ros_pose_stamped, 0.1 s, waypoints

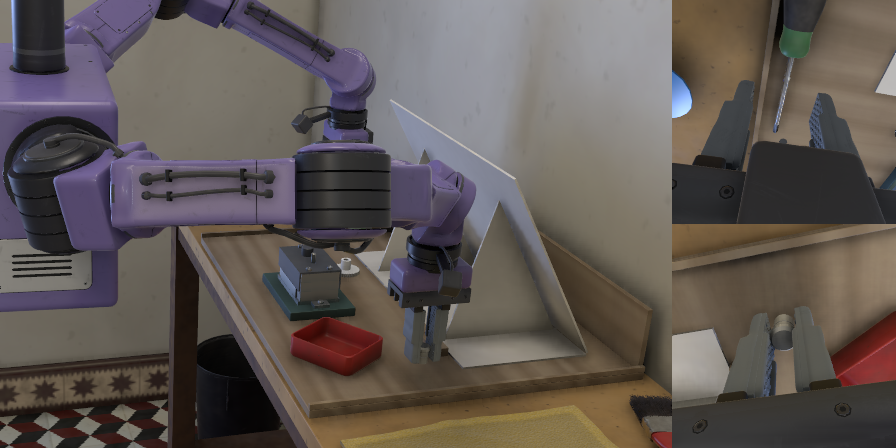R 519 -146 870, 0 0 -100, -100 -7 0, 18. L 556 381 906, 0 0 -100, 7 -100 0, 45. Base. Camera 29 -1315 1486, 28 90 -34, 96 -27 7
right_pose: {position: {x: 0.5190, y: -0.1460, z: 0.8695}, orientation: {x: 0.730, y: -0.683, z: -0.001, w: 0.001}}
right_gripper: {position: 0.0184}
left_pose: {position: {x: 0.5563, y: 0.3809, z: 0.9059}, orientation: {x: 0.999, y: 0.033, z: -0.002, w: 0.000}}
left_gripper: {position: 0.0455}
base: {forward: 0.0000, left: 0.0000, turn_left: 0.000}

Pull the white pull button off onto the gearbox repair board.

right_pose: {position: {x: 0.5190, y: -0.1460, z: 0.8670}, orientation: {x: 0.731, y: -0.683, z: -0.001, w: 0.001}}
right_gripper: {position: 0.0000}
left_pose: {position: {x: 0.5563, y: 0.3802, z: 0.9009}, orientation: {x: 1.000, y: 0.030, z: -0.001, w: 0.002}}
base: {forward: 0.0003, left: 0.0000, turn_left: -0.001}
